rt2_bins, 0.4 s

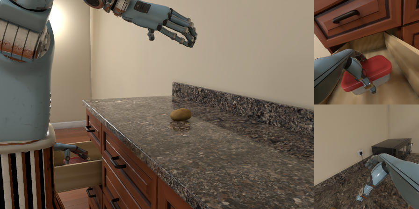R 446 -128 1235, 57 50 -65, 65 -76 -2, 108, tips 16 23 126, 25 155 127, 7 155 127, -11 156 122, -28 156 103. L 256 511 597, 12 -34 -93, -97 -26 -3, 97, tips 16 -33 129, 25 -148 127, 6 -145 128, -12 -145 123, -27 -155 103. Camera 46 -848 1182, 44 88 -19, 90 -44 3

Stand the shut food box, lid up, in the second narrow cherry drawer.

0 128 128 128 128 128 128 0 128 128 128 128 128 128 128 128 128 128 128 128 128 128 128 128 128 121 128 128 128 63 128 128 128 128 128 128 128 128 128 128 128 128 128 128 128
